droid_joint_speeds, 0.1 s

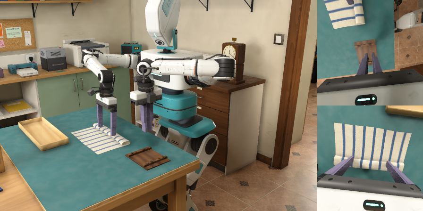R joints 101 18 -101 99 -85 81 -96, 440 -34 833, 7 -1 -100, -8 -100 0, 128. L joints 121 55 -110 112 108 -89 -39, 411 251 916, 0 0 -100, -100 5 0, 14. Torso joints 256. Base. Camera 1140 1180 1414, -62 -72 -32, -76 65 -1

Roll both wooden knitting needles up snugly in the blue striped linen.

[0.17, 0.07, -0.09, 0.70, 0.03, -0.13, 0.42, 0.00, 0.00, 0.01, 0.00, 0.02, -0.01, 0.00, 0.01, 0.89, 0.004, 0.000, 0.000, 0.00]
